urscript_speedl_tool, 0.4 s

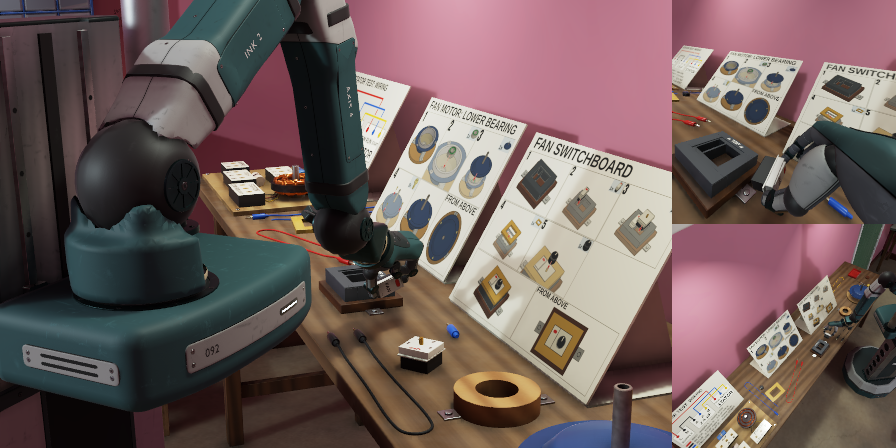R 71 448 1368, -8 83 55, 84 -24 48, 26, tips 15 17 124, 15 73 125, 7 44 65. Base. Camera 509, -1 25 97, 100 3 0

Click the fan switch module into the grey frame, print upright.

speedl(in_tool([-0.008, 0.004, -0.034, 0.05, -0.67, -0.89]), a=5)
rq_move(226)
set_thumb([0.002, 0.004, 0.000])
set_index([0.001, -0.004, 0.000])
set_middle([0.000, 0.000, 0.000])
set_base([0.000, 0.000, 0.000])
